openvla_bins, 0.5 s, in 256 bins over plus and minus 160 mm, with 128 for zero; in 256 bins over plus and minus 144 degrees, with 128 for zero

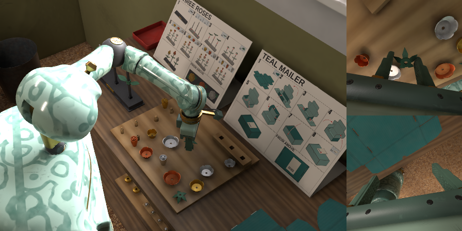R 289 397 862, 0 68 73, 30 70 -65, 110. L 58 88 1363, 2 68 73, -24 71 -66, 43. Base. Camera 1127, -1 -68 -73

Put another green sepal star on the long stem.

128 128 128 128 128 128 255 82 43 125 128 126 126 87 128 128 128
